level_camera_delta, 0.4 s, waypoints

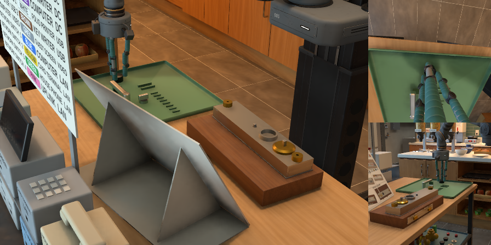R -212 715 1607, -1 100 1, 21 0 98, 34. Camera 1567, 0 49 87, 100 -1 0

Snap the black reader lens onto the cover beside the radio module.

R509423490500500500491
